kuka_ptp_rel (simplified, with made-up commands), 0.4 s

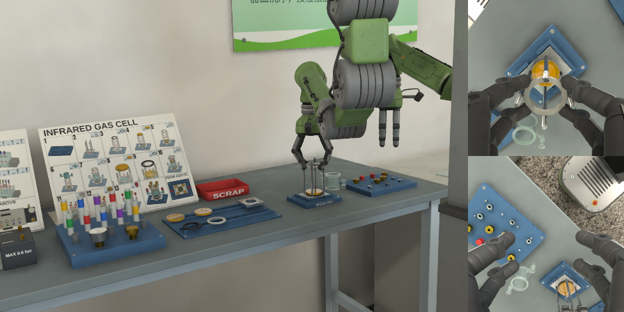R joints -7 -51 89 77 115 154 -13, 374 -160 180, 0 0 -100, -71 71 0, 65, tips 18 -41 147, 18 40 147, -18 40 147, -18 -41 146. L joints -22 -3 49 64 124 144 11, 486 30 115, 0 -1 -100, 70 71 -1, 31, tips 19 23 146, 18 -24 146, -18 -24 146, -18 23 146. Torso joints 814. Base. Camera -702 881 467, 87 -44 -21, -46 -89 -5

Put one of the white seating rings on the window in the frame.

R: PTP_REL {A1 0.00, A2 -0.05, A3 -0.02, A4 0.07, A5 0.01, A6 -0.01, A7 0.01}
R: GRIP(65.8)
L: PTP_REL {A1 0.03, A2 2.96, A3 -11.62, A4 1.38, A5 9.33, A6 -13.35, A7 9.28}
L: GRIP(16.3)
